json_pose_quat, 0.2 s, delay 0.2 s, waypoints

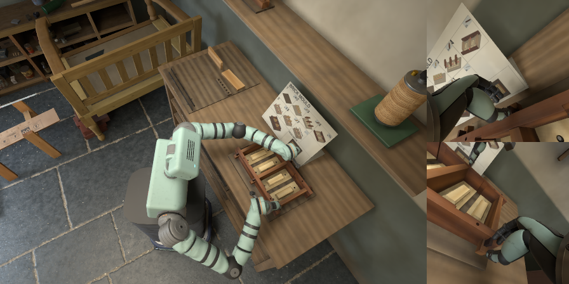R 541 -72 101, 2 2 -100, 97 24 2, 22, tips 12 22 104, 18 57 105, 3 56 105. L 686 223 104, -1 -1 -100, -69 -72 1, 22, tips 13 -21 104, 18 -57 106, 3 -56 105. Base. Camera 257 -424 1388, -1 50 -87, 100 3 0
{"right": {"position": [0.541, -0.072, 0.101], "rotation": [0.001, 0.616, 0.787, 0.012], "gripper": 0.022, "thumb": [0.012, 0.022, 0.104], "index": [0.018, 0.057, 0.105], "middle": [0.003, 0.056, 0.105]}, "left": {"position": [0.686, 0.223, 0.104], "rotation": [0.007, 0.929, -0.371, -0.001], "gripper": 0.022, "thumb": [0.013, -0.021, 0.104], "index": [0.018, -0.057, 0.106], "middle": [0.003, -0.056, 0.105]}, "base": [0.000, 0.000, 0.000]}

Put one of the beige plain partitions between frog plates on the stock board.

{"right": {"position": [0.533, -0.074, 0.097], "rotation": [-0.001, 0.616, 0.787, 0.008], "thumb": [0.012, 0.021, 0.104], "index": [0.018, 0.056, 0.105]}, "left": {"position": [0.690, 0.227, 0.100], "rotation": [0.002, 0.929, -0.371, -0.001], "gripper": 0.023, "thumb": [0.013, -0.021, 0.105]}, "base": [0.000, 0.000, -0.001]}
